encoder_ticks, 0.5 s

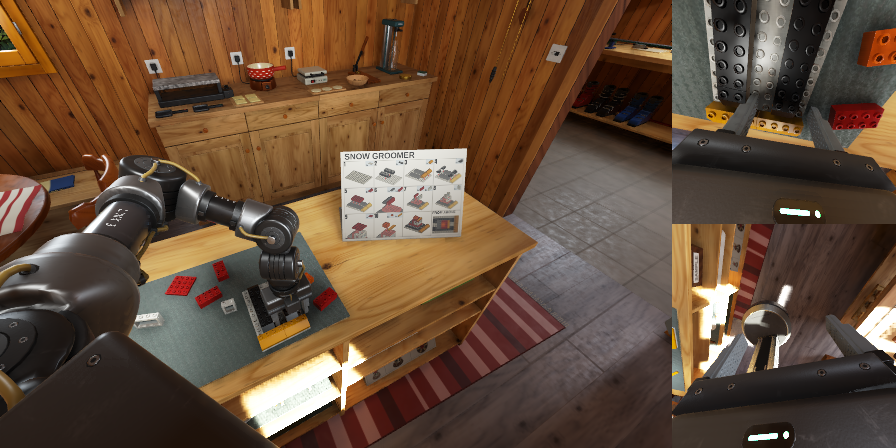R joints 136 41 -119 115 -78 31 159, 460 -306 381, 0 0 -100, 0 -100 0, 110. L joints 77 49 -108 116 -69 -19 32, 403 320 33, 0 0 -100, 84 -54 0, 68. Torso joints 787. Base. Head 28 42. Camera 124 39 690, 66 35 -67, 47 -88 0
3592,2510,692,3362,1158,2404,3861,110,2929,2604,823,3369,1266,1828,2412,68,787,0,0,2048,2366,2525

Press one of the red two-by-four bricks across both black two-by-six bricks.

3593,2509,691,3357,1156,2407,3856,110,3015,2551,802,3342,1250,1905,2523,68,785,0,0,2048,2365,2525
